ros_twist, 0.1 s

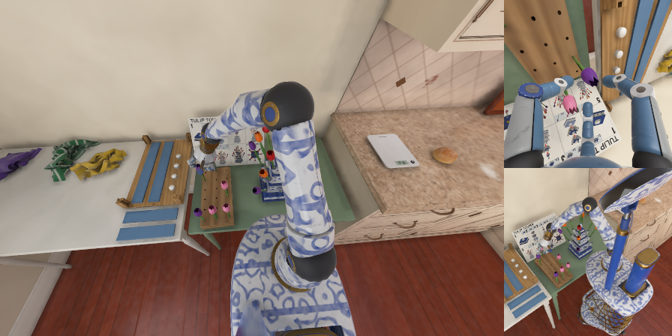R 486 346 236, 18 38 -91, 58 70 41, 51, tips 0 -33 146, 29 17 147, -29 16 147. Base. Camera 11 146 866, 57 -4 -82, -7 -100 0

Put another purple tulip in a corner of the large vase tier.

twist: {linear: {x: 0.041, y: 0.060, z: -0.107}, angular: {x: 0.00, y: 0.00, z: 0.00}}
gripper: {position: 0.042}
thumb: {thumb_x: 0.000, thumb_y: 0.017, thumb_z: -0.005}
index: {index_x: -0.027, index_y: -0.016, index_z: -0.010}
middle: {middle_x: 0.031, middle_y: -0.016, middle_z: -0.010}
cmd_vel: {linear: {x: 0.000, y: 0.000}, angular: {z: 0.00}}
